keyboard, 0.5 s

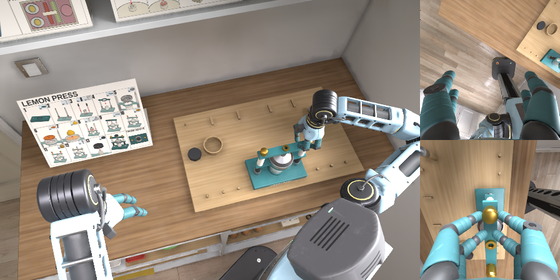R 320 954 489, 0 100 0, 23 0 -97, 21, tips 18 -18 131, 19 19 131, -19 11 129, -19 -12 129. L -202 661 138, 0 100 0, 72 0 69, 112, tips 19 66 131, 19 -66 131, -19 -66 131, -19 66 131. Base. Camera 2047, 0 89 46, 100 0 0

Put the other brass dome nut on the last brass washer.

R> d11 w17 e62 x16 thumb 0 7 -2 index 0 -11 -4 middle 0 -11 -4 ring 0 10 -4
